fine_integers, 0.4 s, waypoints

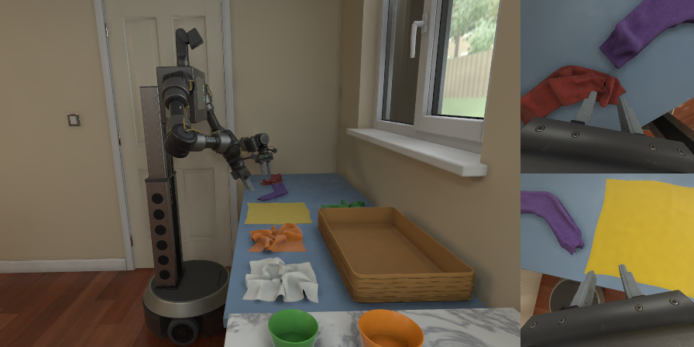R 388 -300 897, 40 16 -90, 39 -92 1, 42. L 478 139 869, 13 -8 -99, -74 -67 -4, 38. Base. Camera 431 -1753 1299, 0 98 -22, 100 -1 -2
38779,-30005,89735,-29267,-5896,-6674,4155,47794,13929,86867,28412,-12575,2325,3829,0,0,0

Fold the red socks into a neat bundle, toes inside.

38777,-30012,89716,-29266,-5893,-6671,4155,47811,13891,87209,28485,-12657,2473,3829,-4,0,4
